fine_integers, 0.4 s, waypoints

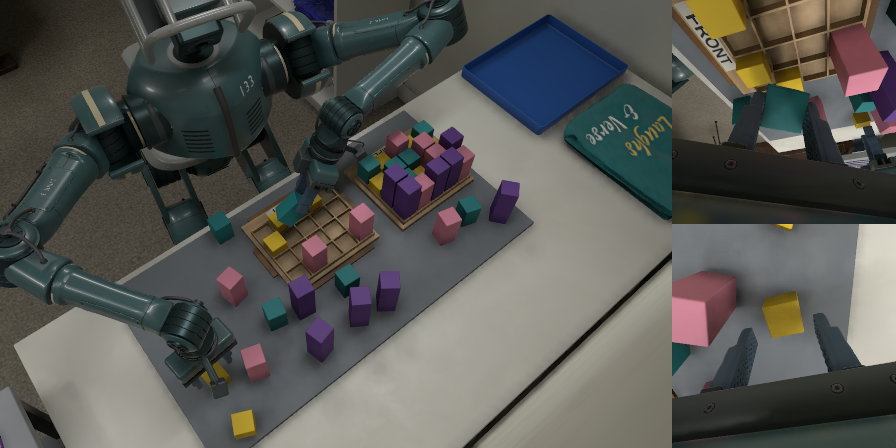R 520 -247 75, 0 -1 -100, 22 -98 1, 57. L 322 58 138, 4 -49 -87, 92 -31 21, 37. Base. Camera 900 -227 1075, -45 29 -85, 53 85 1
51950,-24698,7511,31177,3424,-11,5704,32154,5826,13798,22154,15014,-3504,3712,0,0,0

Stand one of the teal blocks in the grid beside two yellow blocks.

51987,-24714,7354,31179,3426,-7,5704,32150,5181,14403,24891,12552,-1490,34,-17,0,1
